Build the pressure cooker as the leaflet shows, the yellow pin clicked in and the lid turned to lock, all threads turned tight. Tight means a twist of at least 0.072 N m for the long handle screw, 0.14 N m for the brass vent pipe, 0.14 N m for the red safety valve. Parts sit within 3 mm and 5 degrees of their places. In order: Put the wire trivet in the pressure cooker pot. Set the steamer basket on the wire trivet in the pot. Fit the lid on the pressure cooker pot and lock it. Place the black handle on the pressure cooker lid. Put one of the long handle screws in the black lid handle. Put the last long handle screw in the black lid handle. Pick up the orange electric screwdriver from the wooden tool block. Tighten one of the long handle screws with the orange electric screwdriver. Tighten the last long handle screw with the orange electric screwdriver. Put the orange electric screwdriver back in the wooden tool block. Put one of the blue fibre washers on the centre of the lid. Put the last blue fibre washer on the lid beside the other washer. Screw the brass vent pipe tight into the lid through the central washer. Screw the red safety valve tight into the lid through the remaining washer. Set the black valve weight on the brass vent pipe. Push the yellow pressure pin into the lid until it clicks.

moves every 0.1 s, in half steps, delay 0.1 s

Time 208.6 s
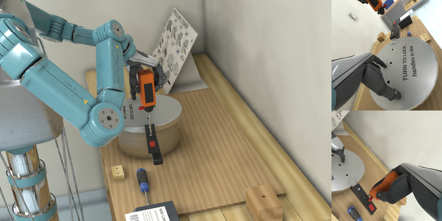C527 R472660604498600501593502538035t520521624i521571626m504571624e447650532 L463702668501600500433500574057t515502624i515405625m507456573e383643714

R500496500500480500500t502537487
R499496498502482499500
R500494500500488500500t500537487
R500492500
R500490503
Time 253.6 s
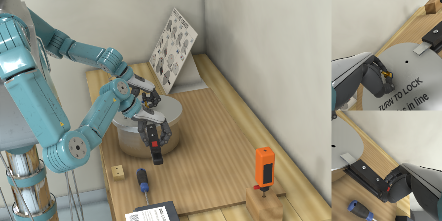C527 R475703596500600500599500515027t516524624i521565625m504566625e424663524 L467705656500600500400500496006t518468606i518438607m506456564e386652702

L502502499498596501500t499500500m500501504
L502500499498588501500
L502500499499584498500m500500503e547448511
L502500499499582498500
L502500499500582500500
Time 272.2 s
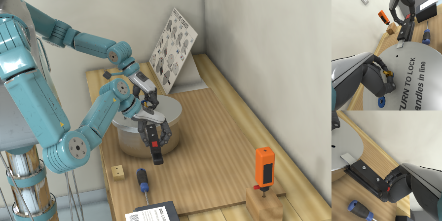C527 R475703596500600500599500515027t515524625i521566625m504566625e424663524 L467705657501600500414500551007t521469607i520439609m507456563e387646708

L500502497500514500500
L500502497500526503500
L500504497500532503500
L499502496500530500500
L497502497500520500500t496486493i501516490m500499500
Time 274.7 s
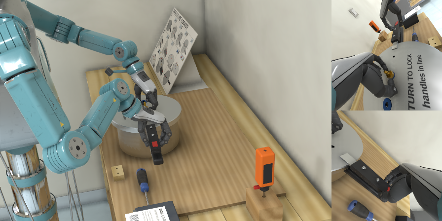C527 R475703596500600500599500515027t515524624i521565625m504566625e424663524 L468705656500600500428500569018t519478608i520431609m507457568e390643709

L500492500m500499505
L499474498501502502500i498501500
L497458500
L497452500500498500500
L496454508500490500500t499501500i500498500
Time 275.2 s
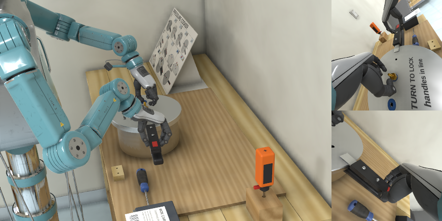C527 R475703596500600500599500515027t515524624i521565625m504566625e424663524 L467699656500600500428500570015t518474607i517432608m507456574e391641710

L490460523500480500500
L482472541498472501500
L474488557498466501500
L470498565500464500500
L469500569500464500500
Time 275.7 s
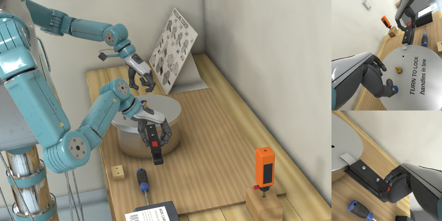C527 R475703596500600500599500515027t515524624i521565625m504566625e424663524 L463692666500600500414500551017t517475607i517430608m507456574e384639717

L469502569500462500500
L469506569500462500500
L470512568500462500500
L472520567500464500500
L472528564501464502500
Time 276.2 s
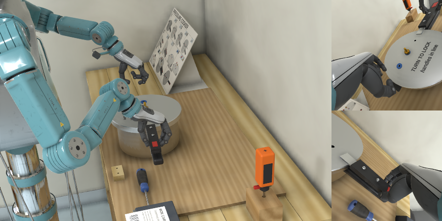C527 R475703596500600500599500515027t515524624i521565625m504566625e424663524 L455693685500600500402500519017t517475607i517430608m507456574e369637723

L471532562501462502500
L472536561502462499500
L473540558502462499500e470502501
L476544556500462500500
L477548555500462500500
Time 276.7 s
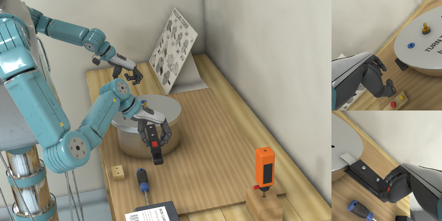C527 R475703596500600500599500515027t515524624i521565625m504566625e424663524 L448703701500600500401500484017t517475607i517430608m507456574e358637725

L476550553500464500500
L476550553501464502500
L478548552501464502500
L479544548502466499500
L482538541502470499500
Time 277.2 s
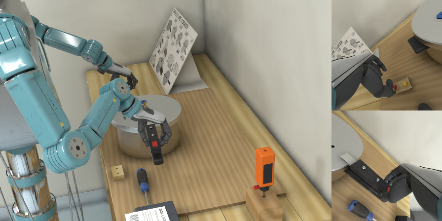C527 R475703596500600500599500515027t515524624i521565625m504566625e424663524 L441716715499600500412499453017t517475607i517430608m507456574e354641722

L484528528500478500500
L491518518500486500500
L496508508
L500502503
hold
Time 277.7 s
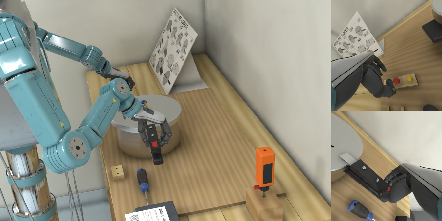C527 R475703596500600500599500515027t515524624i521565625m504566625e424663524 L439721721500600500420500440017t517475607i517430608m507456574e352645719

hold
Li500500501
Lt501505507i500493509m499500509
Lt502517516i501480517m498490532
Lt501528517i505470515m499461548
Lt501531509i504475507m500447541
Lt498521501i506488500m502449520
Lt497510498i503494498m502469503
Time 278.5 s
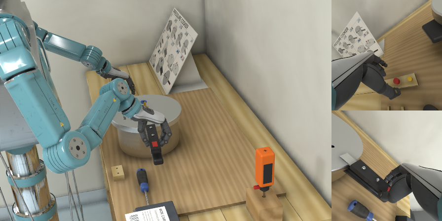C527 R475703596500600500599500515027t515524624i521565625m504566625e424663524 L439721721500600500420500440074t518502625i520400626m505426622e352645719

Lt497504499m501485499
hold
Lm500498500
hold
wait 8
L500508500t500492501i500509501m500504500
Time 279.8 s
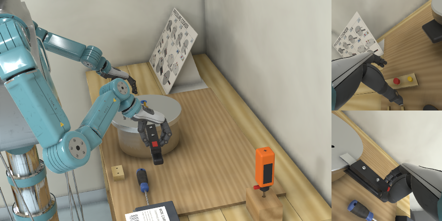C527 R475703596500600500599500515027t515524624i521565625m504566625e424663524 L439721721500600500420500440096t515512623i523394624m507394625e352645719

L500518500t500486501i500515501m500510500
L497522500501498502500t500485501i501516501m500512500
L497522500t500487500i501514500m500512500
L497520500t500487500i500514500m500512500
L498518501t500486500i500513500m500512500
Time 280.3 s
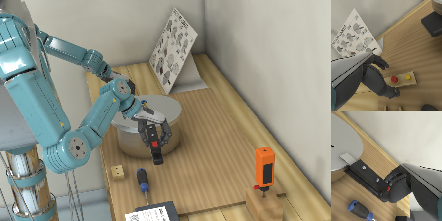C527 R475703596500600500599500515027t515524624i521565625m504566625e424663524 L438726721499600500420500440069t515495624i524414625m507407625e353647718

L500514500t500486500i500513500m500512500
L500512500t500489500i500510500m500512500
L500510500t500491500i500505500m500512500
L500510500t500498500i500503500m500510500
L500510500t500498500m500505500
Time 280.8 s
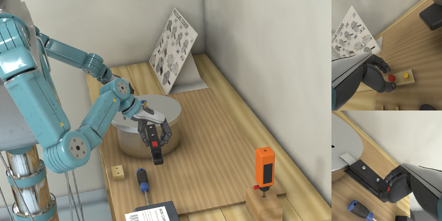C527 R475703596500600500599500515027t515524624i521565625m504566625e424663524 L438729721499600500420500440035t515478624i524429625m506426625e354648716

L500508500i500501500m500500499
L500508500t500494499i500503500m500501499
L500508500t500499500i500499500m500501500
Rt504521495i500486496 Lt500496499i500502500m500503500
Lt500501500i500499500m500500501
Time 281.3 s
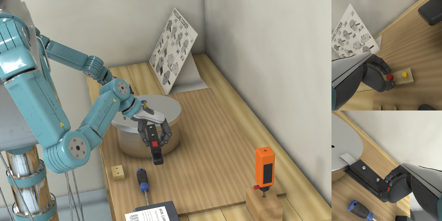C527 R475703596500600500599500515027t515524624i521565625m504566625e424663524 L438731721499600500420500440029t515475624i524431625m506430625e354650715

Lt500498500i500501500
Lt500495499i499503499m500501499
Lt500497500i500504500m500505500
Lt500497500
Lt500499501i500502501
Lt500498500i500504500m500505500
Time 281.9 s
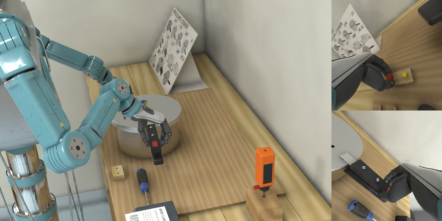C527 R475703596500600500599500515027t516524625i521566626m504566625e424663524 L438731721499600500420500440021t515471624i524435625m506434625e354650715

Lt500497500i500504500m500505500
Lt500497500i500505500m500505500
Lt500497500i500504500m500505500
Lt500502500i500505500m500505500
Lt500498499i500501499m500501499
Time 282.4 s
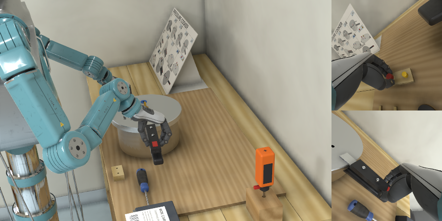C527 R475703596500600500599500515027t516524625i521566626m504566625e424663524 L438731721499600500420500440014t515469624i524440626m506440626e354650715

Lt500492498i499502499m500502498
Lt501485496i499503498m500503497
Lt501486496i499505498m499505498
Rt502520494i499485495
L500500500
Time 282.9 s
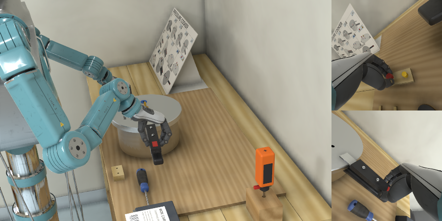C527 R475703596500600500599500515027t516524625i521566626m504566625e424663524 L438731721499600500420500440012t515467624i524440625m506440625e354650715

L500498500t501489497m500506498
L500492500i499506498
L500484500
L500482500
L500480500
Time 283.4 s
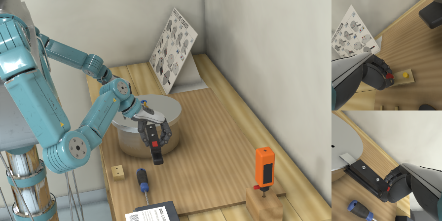C527 R475703596500600500599500515027t516524624i521566626m504566625e424663524 L438729721499600500420500440012t515467624i524440625m506441625e354649716

L502474499500496500500
L502464496500492500500
L505450491500488500500e502486512
L511436478500482500500e508488509
L521428460500478500500
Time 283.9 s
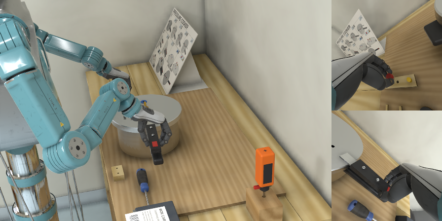C527 R475703596500600500599500515027t516524624i521566626m504566625e424663524 L439719719500600500425500434012t515467624i524440625m506441625e353646718

L531426444500476500500
L535428435500474500500
L537428434500472500500
L537432431500472500500
L537436429501474502500
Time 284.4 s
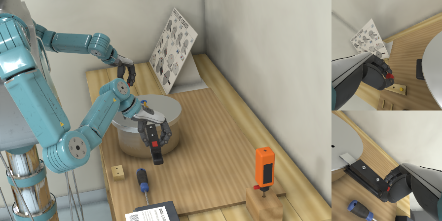C527 R475703596500600500599500515027t516524624i521566626m504566625e424663524 L447700704500600500442500418012t515467624i524440625m506441625e363651713

L540442426501474502500
L542450425500474500500e590512440
L535466433500480500500e575506447
L528480446501484502500e555508447
L528484452500488500500e535530413
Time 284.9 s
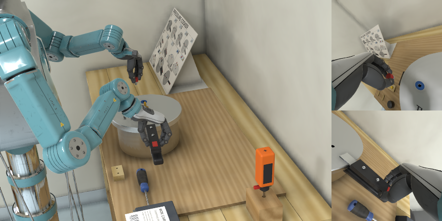C527 R475703596500600500599500515027t516524624i521566626m504566625e424663524 L457687685500600501461500408012t515467624i524440625m506441625e384656699

L527488455499486498500e516550361
L522510451501482502500e514538368
L521530452501480502500
L516538469502484499500
L507534487502490499500
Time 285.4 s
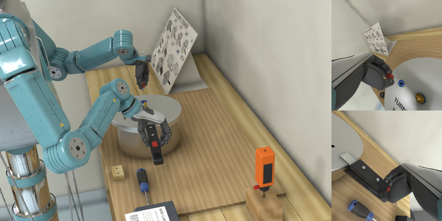C527 R475703595500600500599500515027t516524624i521566626m504566625e424663524 L464689673500600500476500403012t515467624i524440625m506441625e391663672

L500522497500494500500
L500508500
hold
hold
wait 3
L496512498
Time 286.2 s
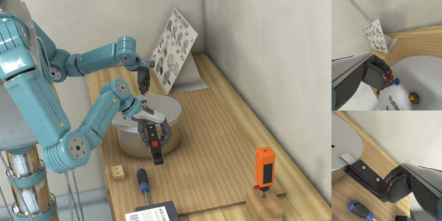C527 R475703596500600500599500515027t515524624i521566625m504566625e424663524 L464693672500600500480500402012t515467624i524440625m506441625e392663669

L493524498
L494524499
L497516500
L499510498
L500508500
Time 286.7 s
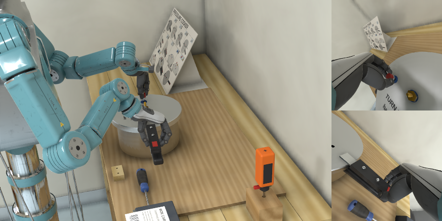C527 R475703596500600500599500515027t515524624i521566625m504566625e424663524 L463697671500600500480500402012t515467624i524440625m506441625e390664668

L500508500
L500508500
L500506500
L500506500
hold
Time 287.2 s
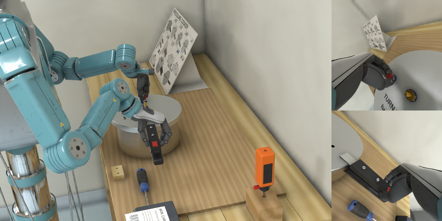C527 R475703596500600500599500515027t515524624i521566625m504566625e424663524 L463699671500600500479500402012t515467624i524440625m506441625e389664668

hold
L500500500500524500500
L500500500500552500500
L500502500500576500500e454506571
L500502500500592500500
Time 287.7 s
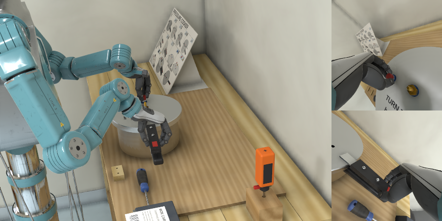C527 R475703596500600500599500515027t515524624i521566626m504566625e424663524 L463699671500600501456501410012t516467624i524441625m506441625e386665672

L499502498498602501500
L499502498498606501500
L499502498498608501500
L499502498498608501500e483448599
L497502500498608501500
